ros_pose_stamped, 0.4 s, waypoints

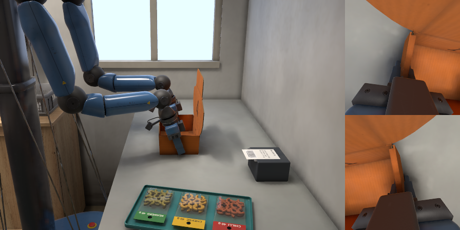R 536 -83 22, 33 1 -94, 3 -100 -1, 14. L 533 146 27, 33 2 -94, 3 -100 -1, 14. Base. Camera 494 -1216 568, 1 94 -33, 100 -1 0
right_pose: {position: {x: 0.5362, y: -0.0834, z: 0.0216}, orientation: {x: -0.986, y: -0.012, z: -0.168, w: 0.005}}
right_gripper: {position: 0.0137}
left_pose: {position: {x: 0.5325, y: 0.1461, z: 0.0270}, orientation: {x: -0.986, y: -0.014, z: -0.168, w: 0.006}}
left_gripper: {position: 0.0140}
base: {forward: 0.0000, left: 0.0000, turn_left: 0.000}

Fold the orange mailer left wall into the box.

right_pose: {position: {x: 0.5363, y: -0.0836, z: 0.0135}, orientation: {x: -0.985, y: -0.011, z: -0.174, w: 0.004}}
right_gripper: {position: 0.0111}
left_pose: {position: {x: 0.5346, y: 0.1458, z: 0.0345}, orientation: {x: -0.985, y: -0.010, z: -0.175, w: 0.003}}
left_gripper: {position: 0.0069}
base: {forward: -0.0002, left: 0.0000, turn_left: 0.001}
